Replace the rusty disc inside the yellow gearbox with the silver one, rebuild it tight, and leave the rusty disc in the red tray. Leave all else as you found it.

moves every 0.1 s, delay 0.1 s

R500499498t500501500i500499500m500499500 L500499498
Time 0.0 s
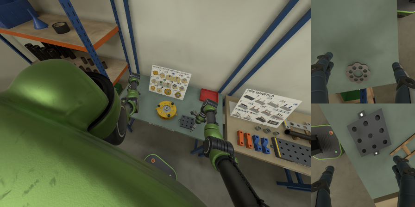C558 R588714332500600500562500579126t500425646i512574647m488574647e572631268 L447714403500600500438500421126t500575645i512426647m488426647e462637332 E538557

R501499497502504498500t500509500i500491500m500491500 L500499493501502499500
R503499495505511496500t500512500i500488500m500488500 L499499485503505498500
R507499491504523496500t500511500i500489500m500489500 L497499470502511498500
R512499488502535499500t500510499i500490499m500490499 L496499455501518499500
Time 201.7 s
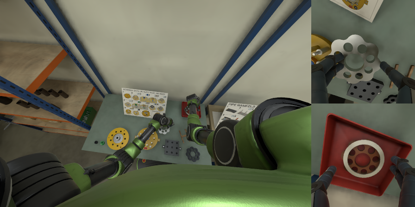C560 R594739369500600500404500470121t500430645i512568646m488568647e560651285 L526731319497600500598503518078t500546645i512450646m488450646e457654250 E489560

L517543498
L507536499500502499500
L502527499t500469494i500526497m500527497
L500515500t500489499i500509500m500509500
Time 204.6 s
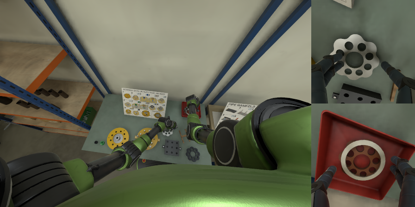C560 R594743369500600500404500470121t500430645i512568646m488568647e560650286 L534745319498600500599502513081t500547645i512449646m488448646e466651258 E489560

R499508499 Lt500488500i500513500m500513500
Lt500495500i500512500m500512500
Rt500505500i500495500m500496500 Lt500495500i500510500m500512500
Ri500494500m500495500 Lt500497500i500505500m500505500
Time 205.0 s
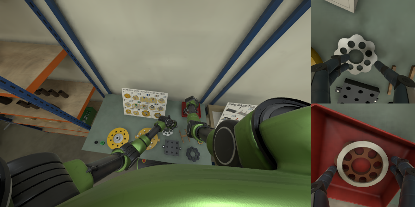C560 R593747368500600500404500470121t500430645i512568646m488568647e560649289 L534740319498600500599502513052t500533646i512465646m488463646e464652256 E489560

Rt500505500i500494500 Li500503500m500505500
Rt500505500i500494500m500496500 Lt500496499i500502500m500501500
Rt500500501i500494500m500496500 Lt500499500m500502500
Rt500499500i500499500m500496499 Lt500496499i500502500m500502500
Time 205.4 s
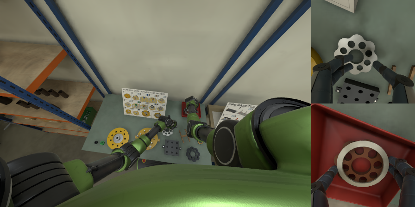C560 R593747369500600500404500470109t500435645i512561646m488562647e560649289 L534740319498600500599502513042t500529645i512471646m488470646e464652256 E489560

Rm500496500 Lt500501500i500500501m500501500
Rm500499500
Rt500506501i500494501m500497501
Rt500510502i500491501m500494501
Rt500514503i500488502m500490502
Ri500489501 Li500500499
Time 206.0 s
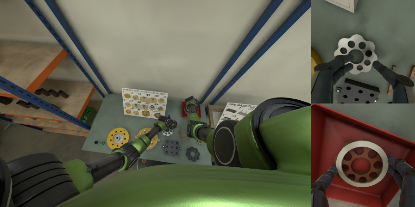C560 R593747369500600500404500470106t500436646i512559646m488559647e560649289 L534740319498600500599502513042t500530645i512471646m488471646e464652256 E489560

Rt500513502i500488501m500490501
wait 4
L499499498
hold
hold
hold
R499489499 L497491499
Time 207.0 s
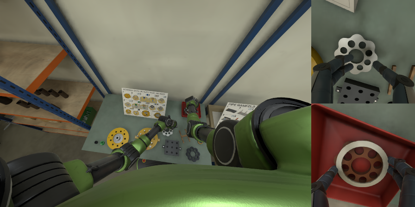C560 R593747369500600500404500470106t500436645i512559646m488559647e560649289 L534740318498600500599502513042t500530645i512471646m488471646e464652256 E489560

R497478499500499500500 L493481499500498500500
R485467498500496500500 L480470500500495500500
R469462496500493500500 L465465500500491500500
R450466495500489500500 L447470500500486500500
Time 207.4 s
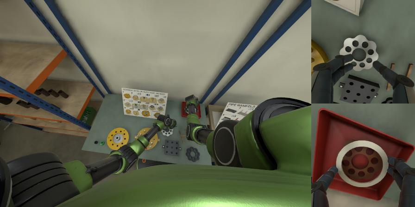C561 R591740368500600500405500468106t500436645i512559646m488559647e559651285 L531734318498600500599502515042t500530645i512471646m488471646e461653254 E489560

R439476494500486500500 L434479501500483500500
R442487495500487500500 L427489502500481500500
R454494496500489500500 L424495503500480500500
R472498497 L424498503500480500500
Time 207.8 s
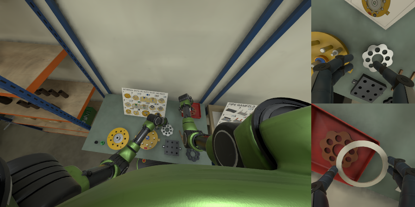C560 R573733368500600500411500454106t500436645i512559646m488559647e554654276 L508727320499600500593501536042t500530645i512471646m488471646e449656241 E489560

R486499498 L424499502500480500500
L424500502500480500500
L423500501501480501500
L423500502501480501500
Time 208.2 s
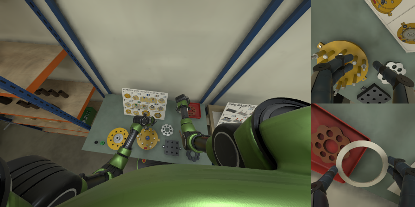C560 R569733367500600500412500452106t500436645i512559646m488559647e553654275 L487727321500600499585501553042t500530645i512471646m488471646e444657233 E489560

L423500502501480501500
L423500502500480501500
L423500502500479501500
L423500502500479501500
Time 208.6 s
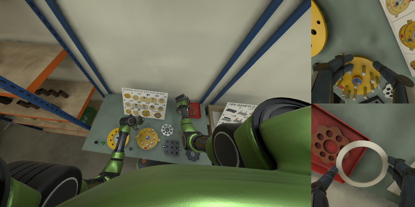C560 R569733367500600500412500452106t500436645i512559646m488559647e553654275 L462727322500600499571500571042t500530645i512471646m488471646e444656226 E489560

L423500503500479501500
L423500503501480501500
L423500503501480501500
L423500503501480501500
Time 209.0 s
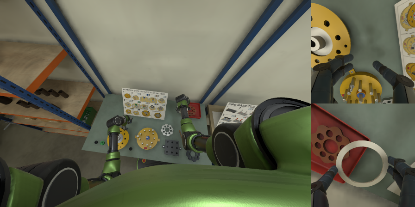C560 R569733367500600500412500452106t500436645i512559646m488559647e553654275 L434727324501600500550500587042t500530645i512471646m488471646e446656226 E489560

L423501502500480501500
L426503502500481501500
L432505502500482501500
L447511502500486501500
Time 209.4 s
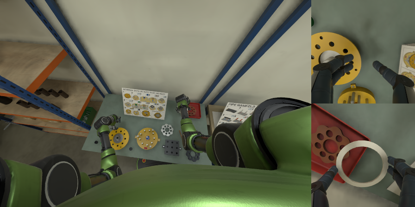C560 R569733367500600500412500452106t500436645i512559646m488559647e553654275 L411728325501600500530499595042t500530645i512471646m488471646e445657233 E489560

L464514501500491501500
L480512500500495501500
hold
hold
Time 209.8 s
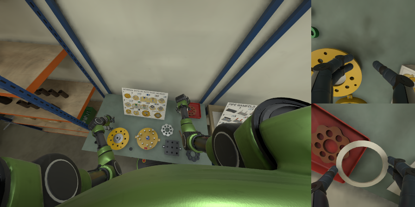C560 R569733367500600500412500452106t500436645i512559646m488559647e553654275 L402732325501600500522500597042t500530645i512471646m488471646e443657236 E489560

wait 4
R500499500 L501500500
R501500500
hold
hold
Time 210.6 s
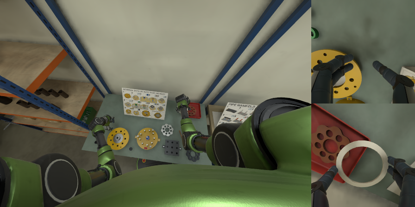C560 R569733367500600500412500452106t500436645i512559646m488559647e553654275 L402732325500600500522500598042t500530645i512471646m488471646e443657237 E489560

hold
R500499499
B495505498
B486513494
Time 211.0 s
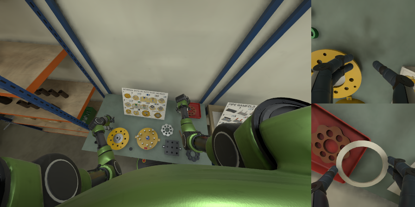C561 R569733367500600500412500452106t500436645i512559646m488559647e553654275 L401732325500600500522500598042t500530645i512471646m488471646e442657236 E489560

B475522489
B467529486
B460536484
B456541482
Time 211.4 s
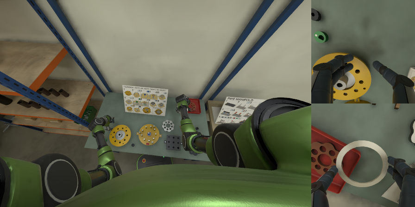C561 R568733366500600500412500452106t500436645i512559646m488559647e552654273 L401732324500600500522500598042t500530645i512471646m488471646e442657235 E489560

B453543480
B454543480
B457540481
B462535483
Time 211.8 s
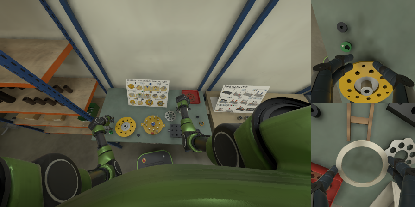C560 R569733368500600500412500452106t500436645i512559646m488559647e555654279 L402732326500600500522500598042t500530645i512471646m488471646e445657240 E489560

B468529486
B476522490
B486513494
hold
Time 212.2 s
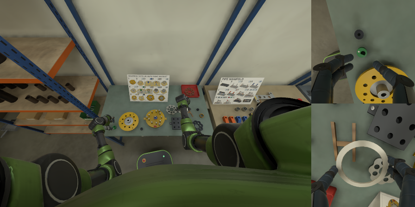C560 R570732369500600501412501452106t500436645i512559646m488559647e554654278 L402732327500600501522499598042t500530645i512471646m488471646e444657239 E489560

hold
hold
hold
hold
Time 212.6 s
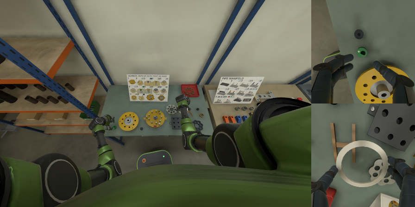C561 R569733367500600500412500452106t500436645i512559646m488559647e553654275 L401732325500600500522500598042t500530645i512471646m488471646e442657236 E489560

hold
hold
hold
hold
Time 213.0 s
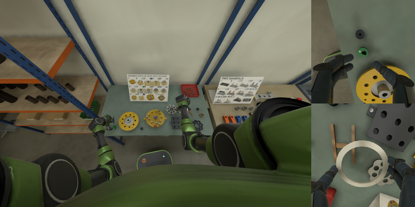C560 R569733368500600500412500452106t500436645i512559646m488559647e554654276 L402732326500600500522500598042t500530645i512471646m488471646e443657238 E489560

hold
hold
hold
hold
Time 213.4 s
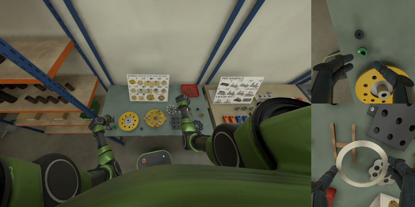C561 R569733367500600500412500452106t500436645i512559646m488559647e553654275 L401732325500600500522500598042t500530645i512471646m488471646e442657237 E489560

R493501500500499500500
R484505503500498500500
R470511506500496500500
R458515509500494500500
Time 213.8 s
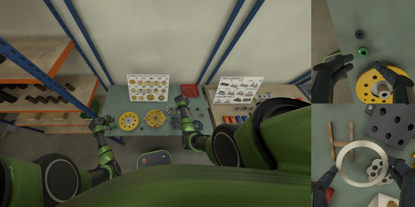C560 R566734368500600500413500451106t500436645i512559646m488559647e553654276 L402732326500600500522500598042t500530645i512471646m488471646e443657237 E489560

R449518510500492500500
R447519510500492500500
R455516508500493501500
R466512505500495501500
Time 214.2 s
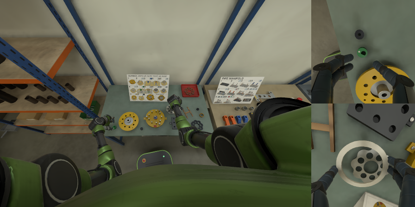C560 R549741372501600500418500443106t500436645i512559646m488559647e548652283 L402732325500600500522500598042t500530645i512471646m488471646e443657237 E489560

R480507503
hold
hold
hold
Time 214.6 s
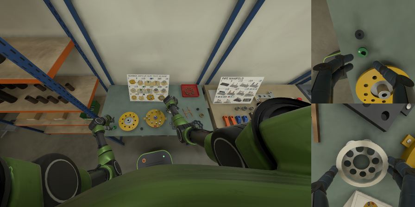C560 R544743373500600500419500441106t500436645i512559646m488559647e546651286 L402732325500600500522500598042t500530645i512471646m488471646e443657237 E489560

hold
R500505498
R500512498
R500515498
R500514499t500510502i500492501m500493501
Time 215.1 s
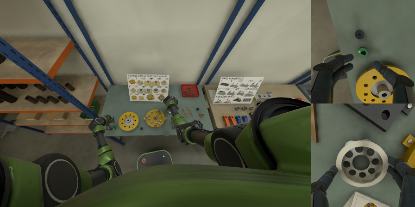C560 R544745373500600500419500441106t500436645i512559646m488559647e546650287 L402732325500600500522500598042t500530645i512471646m488471646e443657237 E489560

R500509500t500503501i500497501m500498501
R500505499t500499500i500501500m500501500
Rt500498500i500502500m500502500
Rt500497500i500503500m500503500
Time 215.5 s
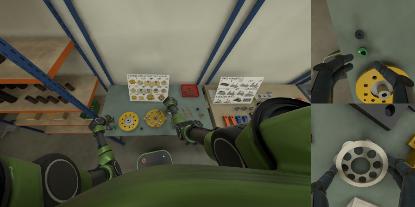C560 R544748373500600500419500441109t500434645i512560646m488560647e546649289 L402732325500600500522500598042t500530645i512471646m488471646e443657237 E489560

Rt500496500i500504500m500504500
Rt500496500i500506500m500506500
Rt500499500
Rt500502500
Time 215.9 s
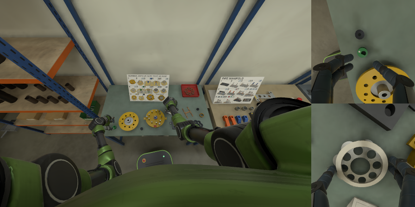C560 R544748373500600500419500441119t500431645i512567646m488567647e546649289 L402732325500600500522500598042t500530645i512471646m488471646e443657237 E489560

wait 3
R500492499 L499507499500498500500
R501485500500499500500t500505500i500495500m500496500 L498516498500497500500
R502480502500494500500t500513500i500487500m500488500 L498528498500497500500
R505479504500488500500t500513500 L499536498
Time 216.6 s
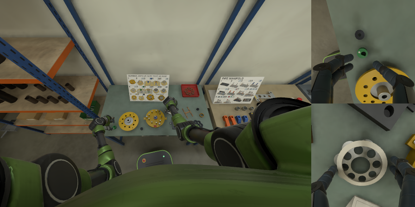C560 R544746373500600500419500441113t500435645i512565646m488565647e546650287 L401735325500600500520500598042t500530645i512471646m488471646e442657238 E489560

R507484508500479500500t500506500i500495500m500489500 L500537499
R510491510500473500500t500505500i500495500m500496500 L500533499t500497500i500503500m500504500
R510497510500473500500t500504500 L500522499t500496500i500504500m500505500
R508500509500478501500t500516501i500487501m500491501
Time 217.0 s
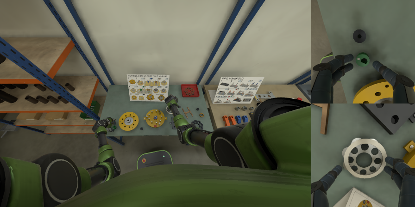C560 R546741376500600499435499424092t500445645i512555646m488554647e548652284 L401747325500600500519500598040t500529645i512472646m488472646e440656241 E489560

R505500505501486501500t500505500i500496500m500497500 Lt500496500i500504500m500505500
Rt500498500i500501500m500499500 Lt500496500i500504500m500504500
R501499500 Li500504500m500504500
Lt500496500i500504500m500504500
